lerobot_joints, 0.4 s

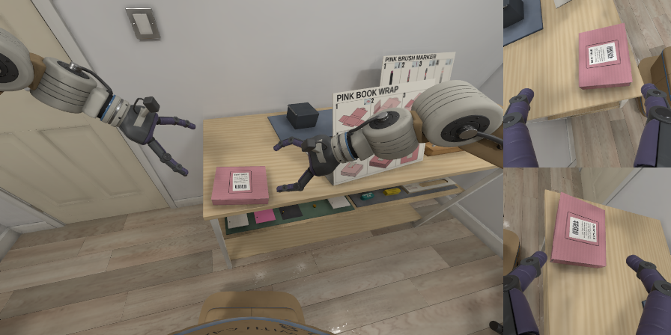R joints 86 44 -70 120 -57 -4 152, 425 -76 147, 30 69 -66, 90 3 44, 99, tips 0 -58 146, 0 57 147. L joints 96 49 -69 99 -71 18 146, 467 173 184, 21 -64 -74, -97 -4 -25, 126, tips 0 76 146, 0 -75 146. Torso joints 401. Base. Head 0 46. Camera 113 0 471, 69 0 -72, 0 -100 0
{"right_j1.pos": 86.2, "right_j2.pos": 44.4, "right_j3.pos": -69.8, "right_j4.pos": 120.4, "right_j5.pos": -57.5, "right_j6.pos": -4.2, "right_j7.pos": 152.1, "right_grip.pos": 79, "right_thumb_x.pos": 0.0, "right_thumb_y.pos": -58.2, "right_thumb_z.pos": 146.2, "right_index_x.pos": 0.0, "right_index_y.pos": 57.5, "right_index_z.pos": 146.7, "left_j1.pos": 96.2, "left_j2.pos": 48.5, "left_j3.pos": -69.4, "left_j4.pos": 99.1, "left_j5.pos": -71.0, "left_j6.pos": 18.4, "left_j7.pos": 145.5, "left_grip.pos": 100, "left_thumb_x.pos": 0.0, "left_thumb_y.pos": 75.6, "left_thumb_z.pos": 145.6, "left_index_x.pos": 0.0, "left_index_y.pos": -75.5, "left_index_z.pos": 145.8, "t1.pos": 401.1, "forward.pos": 0.0, "left.pos": 0.0, "turn_left.pos": 0.0, "pan.pos": -0.1, "tilt.pos": 45.9}

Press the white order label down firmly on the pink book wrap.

{"right_j1.pos": 86.2, "right_j2.pos": 44.3, "right_j3.pos": -69.9, "right_j4.pos": 120.3, "right_j5.pos": -57.5, "right_j6.pos": -4.2, "right_j7.pos": 152.1, "right_grip.pos": 79, "right_thumb_x.pos": 0.0, "right_thumb_y.pos": -58.4, "right_thumb_z.pos": 146.1, "right_index_x.pos": 0.0, "right_index_y.pos": 57.8, "right_index_z.pos": 146.4, "left_j1.pos": 97.3, "left_j2.pos": 51.2, "left_j3.pos": -68.5, "left_j4.pos": 99.6, "left_j5.pos": -72.7, "left_j6.pos": 20.8, "left_j7.pos": 143.8, "left_grip.pos": 100, "left_thumb_x.pos": 0.0, "left_thumb_y.pos": 75.7, "left_thumb_z.pos": 145.6, "left_index_x.pos": 0.0, "left_index_y.pos": -76.4, "left_index_z.pos": 145.2, "t1.pos": 401.1, "forward.pos": 0.0, "left.pos": 0.0, "turn_left.pos": 0.0, "pan.pos": 0.1, "tilt.pos": 45.9}
